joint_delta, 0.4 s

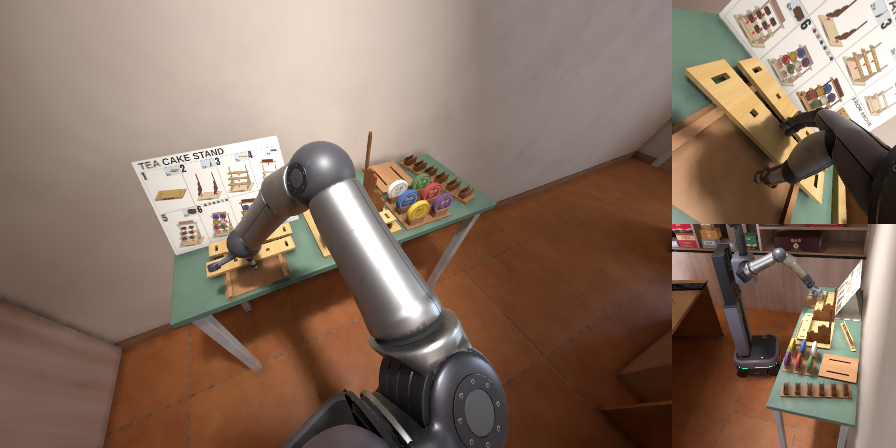R joints 122 10 21 94 73 32 -70, 583 -107 42, 0 0 -100, 96 -27 0, 63, tips 13 1 105, 20 77 105, 5 76 105, -8 34 55. Torso joints 737. Base. Head -39 47. Camera 113 -52 610, 53 -44 -73, -63 -77 0

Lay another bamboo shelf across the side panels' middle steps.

R495500501475532494461500t500500500i500500500m500501500r500500500 B500500500
